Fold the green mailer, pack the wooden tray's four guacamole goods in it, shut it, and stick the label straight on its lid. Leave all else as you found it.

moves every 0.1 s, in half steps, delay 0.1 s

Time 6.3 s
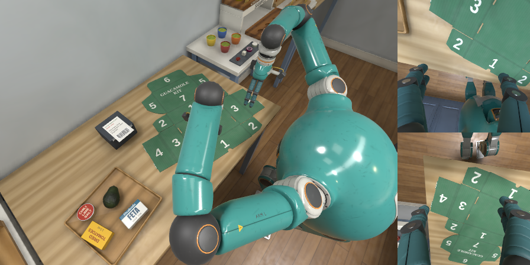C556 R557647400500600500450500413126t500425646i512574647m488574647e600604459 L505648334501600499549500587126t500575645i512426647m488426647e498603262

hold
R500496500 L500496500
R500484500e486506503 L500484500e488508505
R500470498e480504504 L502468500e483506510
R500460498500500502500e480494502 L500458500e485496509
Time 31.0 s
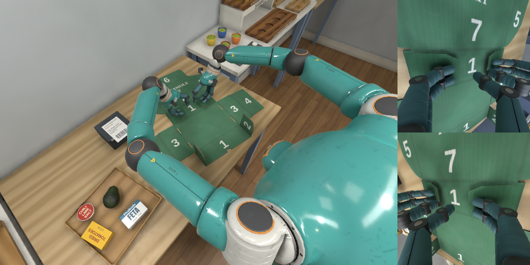C556 R499678419459587472571550550032t500474645i512523646m488523646e589618405 L479680403541587529571450550032t500526645i512476646m488477646e461622312

R513482507493500511500t500509498i500494499m500494499 L487480491505500489500t500490497i500506499m500506499
R524460518489500513500t500517494i500488497m500488497 L474458482509500487500t500482494i500513496m500513496
R534442523489500513500t500521492i500484495m500484495 L466444475511500487500t500477491i500517494m500518494
R541444526498500502500t500496502i500503502m500503502 L461444470502500498500t500484494i500513496m500513496
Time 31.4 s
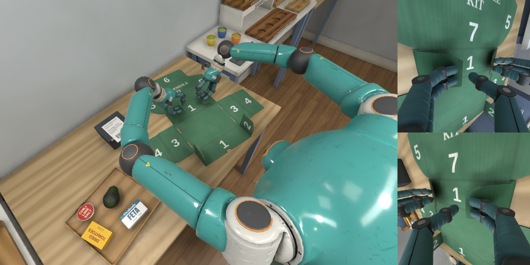C556 R503670422452581467566558547007t500489641i512513644m488513644e597617408 L474672400548581534567442547006t500510640i512487643m488487643e456621306

R545452530511500485500i500508503m500508503 L457452466489500515500t500512506i500492504m500492504
R541460526523500466500 L465460469477500532500t500518508m500487505
R536474519535500448500m500504501 L475476474464500550500
R527482512541500444500 L482484478459500556500i500495501
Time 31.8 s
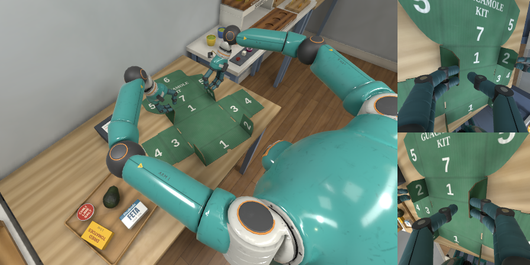C556 R513662427472594480577534554024t500479645i512520646m488520646e597605408 L466664393528594520577466554022t500520645i512481647m488481646e455610307

R523488510539500448500t500499500 L486488481461500554500
R515490509528500461500 L491492489474500539500
R506494503 L496496496488500517500
R500500500504500496500 L498500498496500504500
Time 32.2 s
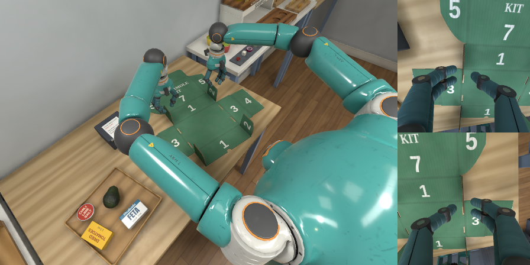C556 R516660429500600500582501557025t500478645i512521646m488521647e587598404 L463662390500600500582500558025t500522646i512479647m488479646e461602315

hold
hold
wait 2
L502502500
hold
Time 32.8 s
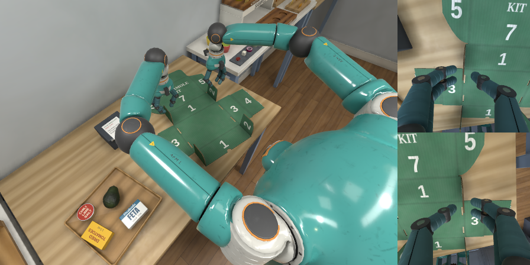C556 R516660429500600500582500557025t500478645i512521646m488521647e587598404 L463662390500600500582500557025t500522646i512479647m488479646e461602315

hold
hold
R500518498 L500520502e502502502
R500538498 L500538502
R498546498 L500546502
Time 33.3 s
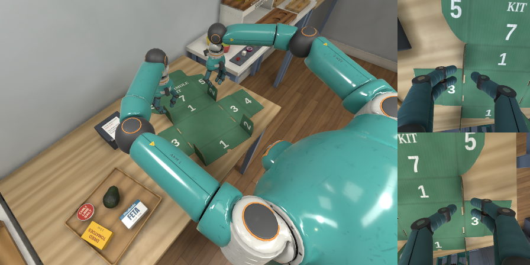C556 R517663428500600500582500557025t500478645i512521646m488521647e587600404 L463665390500600500582500557025t500522646i512479647m488479646e461603315

R496540498 L500540500
R498524498 L500524500
R500508500
hold
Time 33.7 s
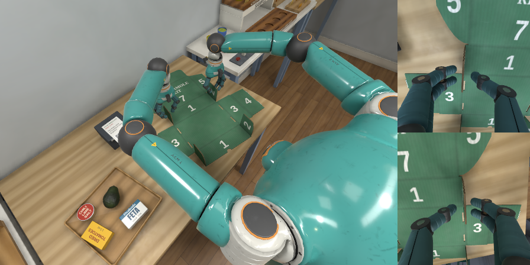C556 R516670428500600500582500557025t500478645i512521646m488521647e586603404 L463672390500600500582500557025t500522646i512479647m488479646e461606316

Rt500504500i500496500m500496500 Lt500496500i500504500m500504500
Rt500505500i500495500m500495500 Lt500495500i500505500
Rm500495500 Lt500495500m500504500
Rt500505500i500495500m500495500 Lt500495500i500505500m500505500
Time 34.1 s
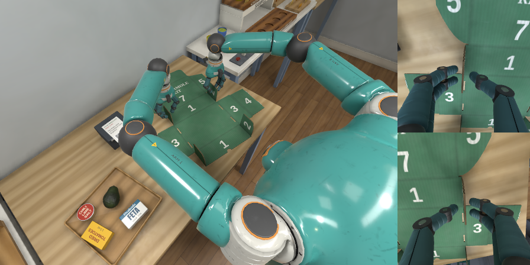C556 R516670428500600500582500557017t500482645i512517646m488517647e586603404 L463672390500600500582500557017t500518646i512483647m488483646e462606316

Rt500505500i500495500m500495500 Lt500495500i500505500
Rt500505500i500495500m500495500 Lt500495500i500505500m500505500
Rt500505500i500495500m500495500 Lt500495500i500505500m500505500
Rt500505500i500495500m500495500 Lt500495500i500505500m500505500
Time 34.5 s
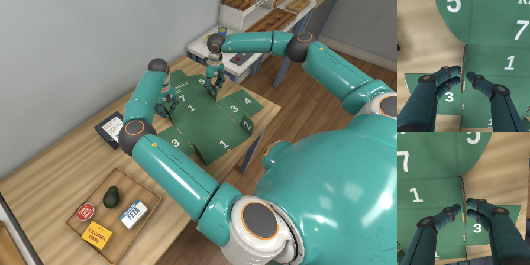C556 R516670428500600500582500557006t500488645i512511647m488511647e586603404 L463672390500600500582500557007t500512646i512488647m488488646e462606316

Rt500505500i500495500m500495500 Lt500495500i500505500m500505500
Rt500505500i500495500m500495500 Lt500495500i500505500m500505500
Rt500501499i500499499m500499499 Lt500499500i500501500m500505500
Rt500509495i500493496m500493496 Lt500495497i500504498m500504498
Rt500518490i500486493m500486493 Lt500486492i500511494m500510494
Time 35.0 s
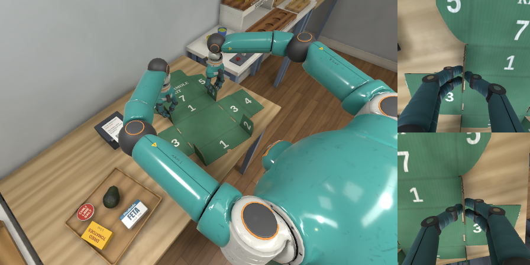C556 R516670428500600500582500557000t500491646i512508647m488508647e586603404 L463671390500600500582500557000t500509646i512491647m488492647e462606316

Rt500523487i500482491m500482491 Lt500477487i500517491m500516491
Lt500477486i500518491m500517491
hold
Lt500478487
hold
L500498500
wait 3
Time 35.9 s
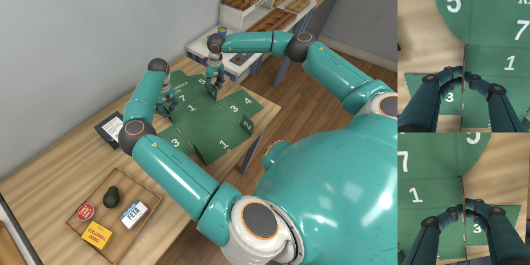C556 R516670428500600500582500557000t500493645i512507646m488507646e586603404 L463671390500600500582500557000t500507645i512493646m488493646e461606316

B499499501
B498495505
B496491510
R502500500 B493486516
B491481521
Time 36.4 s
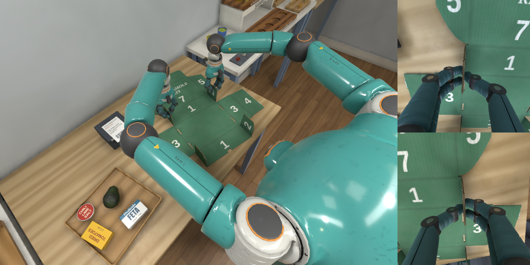C556 R516670427500600500580500560000t500493645i512507646m488507646e587603405 L464672387500600500580500560000t500507645i512493646m488493646e465606313

B489477526
B487473530
B486470533
B485467536
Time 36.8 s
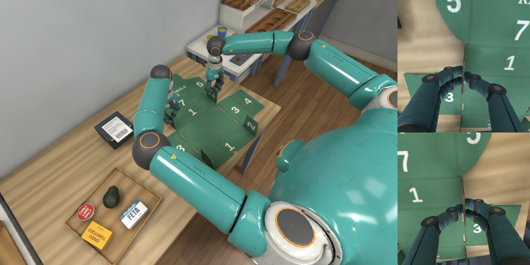C556 R516670423500600500575500566000t500493645i512507646m488507646e588603407 L468671379500600500575500567000t500507645i512493646m488493646e475606305

B484465539
B483464541
B483463542
B483462542
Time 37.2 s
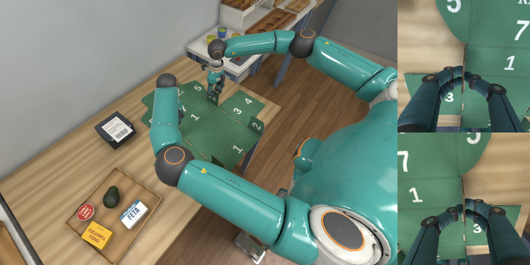C556 R517670417500600500566500575000t500493645i512507646m488507646e590603411 L474671367500600500566500575000t500507645i512493646m488493646e490606295

B483463542
B483464541
B484466538
B485468536
